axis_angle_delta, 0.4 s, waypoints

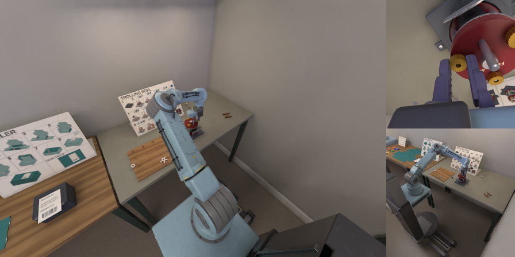R 537 -318 917, 0 0 -100, 28 96 0, 19. Base. Camera 5 135 1512, 57 -44 -70, -61 -79 0

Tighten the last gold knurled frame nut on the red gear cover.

position: -0.7 0.5 0.0; rotation: 0.00 0.00 -1.00 52.5; gripper: 0.9
base: 0.0 0.0 0.0
